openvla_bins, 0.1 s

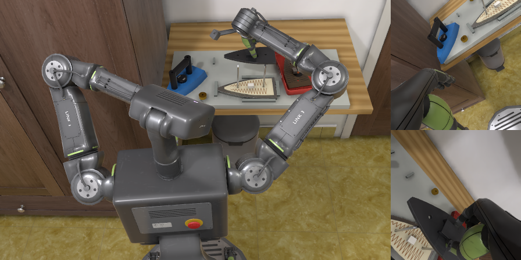R 201 -270 1359, 35 61 71, 3 -77 64, 11, tips 16 29 124, 15 66 125, 7 45 63, -11 43 56, -22 42 51. L -62 9 1228, 7 73 68, 4 68 -73, 96, tips 15 12 123, 21 -106 124, 4 -106 125, -13 -107 122, -28 -104 102. Base. Camera 1074, -7 -64 -77

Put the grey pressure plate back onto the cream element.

129 133 127 128 127 127 0 128 128 128 128 128 128 128 128 128 128 128 128 128 128 128 128 128 128 128 128 128 255 128 128 128 128 128 128 128 128 128 128 128 128 128 128 128 128 128 128
